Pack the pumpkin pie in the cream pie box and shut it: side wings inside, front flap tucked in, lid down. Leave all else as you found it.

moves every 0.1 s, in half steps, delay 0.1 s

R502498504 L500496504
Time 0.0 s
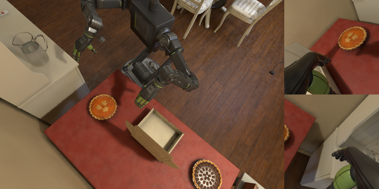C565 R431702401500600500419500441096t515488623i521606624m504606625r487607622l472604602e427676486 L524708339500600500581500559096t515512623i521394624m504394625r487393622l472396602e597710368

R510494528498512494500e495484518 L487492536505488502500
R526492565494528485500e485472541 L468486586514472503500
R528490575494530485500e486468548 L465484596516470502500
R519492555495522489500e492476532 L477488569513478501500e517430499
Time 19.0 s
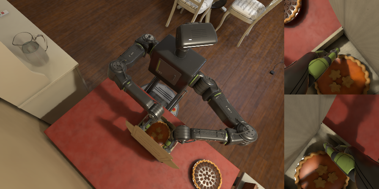C565 R540733294549574454443567547009t568588587i529608620m506615628r482608621l459592605e483676360 L552733287448574542445433551008t569412587i529392620m506385627r482392621l459407605e638676283

R501512502e500518496 L500510504i500504502
hold
L498500505m500499500r500499500
Ri499497502m500501499 Li499505502
Ri500503500m500508497r500504498l499505498 Li499500500m500492498r499494499l499496499
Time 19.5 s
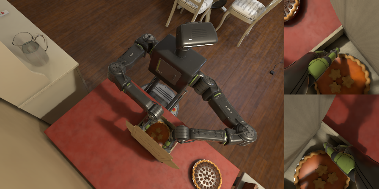C565 R540735295549575454443567548009t568588587i529609620m506614628r482608622l459592605e482678360 L552734287448575542445434551008t569412587i530391620m506386627r482392621l459407605e638676283

R508486494497500497500i503519491m500529484r497528484l495519490 L493488509503500503500i502481492m500473487r497475487l495482491
R520470487494500496500i504529481m500538476r496538473l494522487 L487472516505500507500i504467478m500459474r496468479l494477486
R519470489496500495500i504526480m500533474l496516489 L489472514i504471476m500462470l495483488
R507482497i503519480m500514486r499508491l497510491 L494482507502500504500i502484483m500482481l497490491
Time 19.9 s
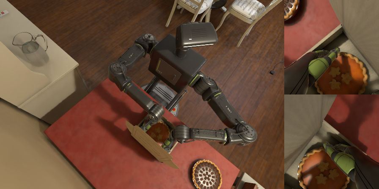C565 R542732293550573453444568546033t568588587i532630610m506641614r479635607l454609596e484677359 L550731288447573543446432550032t569412587i532370610m506360615r479368610l455390597e638676283

R499490503i501505494m500501498r500498502 L497488503i500497497m500499499
R499490503i500498502m500497504l499503497 L500490500i500503503r500499499
R499484503 L500482500i500504505m500504505
R499474503 L501472502i500502502m500503503
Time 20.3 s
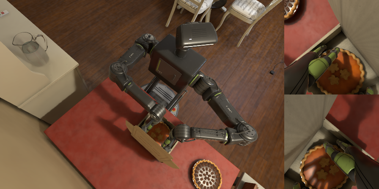C565 R543729292551572453445569546044t568588587i534641600m506653603r478643599l452619587e484676359 L550728289446572544447431549045t569412587i534358598m506346602r478358600l452381588e638675283

R499460503i500502497m500499501 L499458503
R499448503 L499448503
R502432504 L499434503e496474506
R501420502 L499420503e492468508
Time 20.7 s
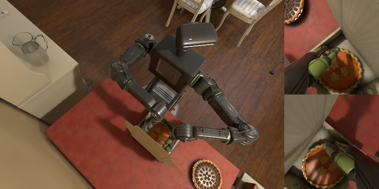C565 R543722292551572453445569546042t568588587i533639602m506651605r478643600l452619587e485672360 L550721289446572544447431549043t569412587i534359599m505349605r478358600l452381588e638673283

R493426509499500503500e511444515 L499426503500502500500e494472507
R485444520499498503500e499448522 L500444504498504501500
R469456535498492505500e477464532 L501454506494508501500
R451462552498488510500 L501460508491512500500
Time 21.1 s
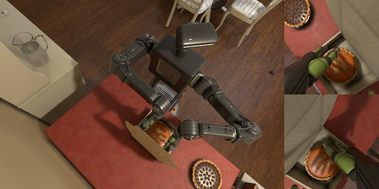C565 R541706295550573453443569545042t568588587i533639602m506651605r478643600l452619587e484660365 L550705289447572544449431551043t569412587i534359599m505349604r478358600l452381588e637666285

R430464574497484512500 L503464512487516501500
R414468592497480514500 L505468515484520503500
R400472611496476517500 L505472517481524502500
R385476626496472521500 L508476518478526501500
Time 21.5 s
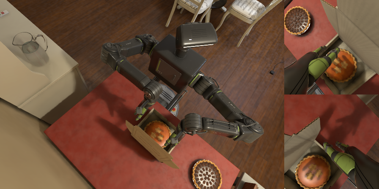C565 R524699312549576457431563535042t568588587i533639602m506651605r478643600l452619587e468657383 L551698291452576543457437564043t569412587i534359599m505349604r478358600l452381588e637663286

R369482640495470524500e415508650 L509480520475530502500
R362488649496468526500e423524675 L510486522475532502500
R397494614498474520500 L507492517481524502500
R455498552 L503496507491510500500
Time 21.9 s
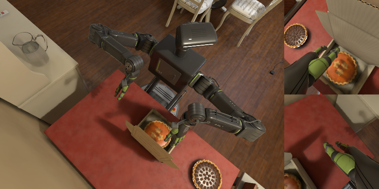C565 R496696342543583464415551515042t568588587i533639602m506651605r478643600l451619587e452661416 L553695295460583538474450583043t569412587i534359599m505349604r478358600l452381588e639662287

hold
hold
hold
R499498503
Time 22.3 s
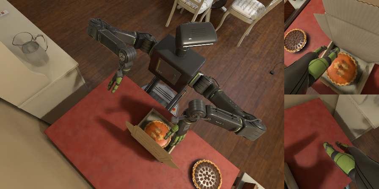C565 R494696345542584466414549513042t568588587i533639602m506651605r478643600l452619587e452662417 L554695295461584537476452584043t569412587i534359599m505349604r478358600l452381588e639662287

R498498505
R496498506 L498498505
R496498506 L496498506
L498498505
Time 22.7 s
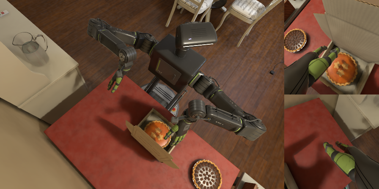C565 R493696346542584466414549513042t568588587i533639602m506651605r478643600l452619587e452662418 L554695296461584537476452584043t569412587i534359599m505349604r478358600l452381588e639662287

hold
hold
Ll500499498
Lt504510506i498504505m500502502r500501502
Lt503539524i495513512m500513510r502522516l502508507
